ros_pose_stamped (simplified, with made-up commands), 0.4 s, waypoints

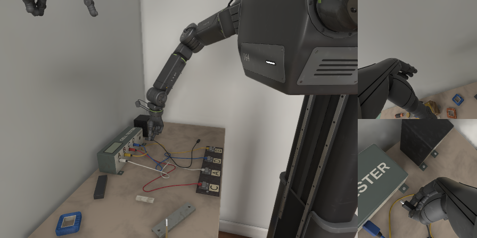R 390 -415 50, 24 50 -83, -19 -82 -54, 5, tips 12 29 105, 20 48 106, 5 46 105, -9 36 47, -18 35 43. L 511 -15 530, 0 0 -100, -100 0 0, 81, tips 13 10 103, 18 -89 104, 3 -90 105, -11 -90 102, -24 -88 86. Base. Camera 336 434 487, -9 -92 -37, -100 9 1
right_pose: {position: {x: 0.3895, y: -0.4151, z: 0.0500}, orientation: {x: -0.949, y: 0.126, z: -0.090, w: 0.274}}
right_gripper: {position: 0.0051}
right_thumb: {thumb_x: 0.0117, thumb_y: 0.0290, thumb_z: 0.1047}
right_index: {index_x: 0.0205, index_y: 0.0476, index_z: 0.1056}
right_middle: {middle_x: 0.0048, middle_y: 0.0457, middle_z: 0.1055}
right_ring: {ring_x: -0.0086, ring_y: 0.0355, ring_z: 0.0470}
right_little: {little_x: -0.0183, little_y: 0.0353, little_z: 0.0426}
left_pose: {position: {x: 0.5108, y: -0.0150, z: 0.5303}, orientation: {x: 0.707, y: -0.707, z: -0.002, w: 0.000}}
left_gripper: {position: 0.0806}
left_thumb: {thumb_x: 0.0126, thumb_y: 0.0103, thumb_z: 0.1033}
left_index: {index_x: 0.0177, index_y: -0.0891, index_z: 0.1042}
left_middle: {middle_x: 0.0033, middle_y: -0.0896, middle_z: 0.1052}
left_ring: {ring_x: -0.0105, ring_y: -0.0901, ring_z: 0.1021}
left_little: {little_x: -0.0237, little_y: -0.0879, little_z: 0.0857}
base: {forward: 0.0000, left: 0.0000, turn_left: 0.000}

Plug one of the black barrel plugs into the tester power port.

right_pose: {position: {x: 0.3951, y: -0.4196, z: 0.0500}, orientation: {x: -0.947, y: 0.147, z: -0.089, w: 0.273}}
right_gripper: {position: 0.0000}
right_thumb: {thumb_x: 0.0142, thumb_y: 0.0420, thumb_z: 0.1006}
right_index: {index_x: 0.0187, index_y: 0.0400, index_z: 0.1028}
right_middle: {middle_x: 0.0045, middle_y: 0.0394, middle_z: 0.1024}
right_ring: {ring_x: -0.0087, ring_y: 0.0357, ring_z: 0.0468}
right_little: {little_x: -0.0179, little_y: 0.0353, little_z: 0.0425}
left_pose: {position: {x: 0.5110, y: -0.0149, z: 0.5305}, orientation: {x: 0.707, y: -0.707, z: -0.001, w: 0.000}}
base: {forward: -0.0001, left: 0.0001, turn_left: 0.000}
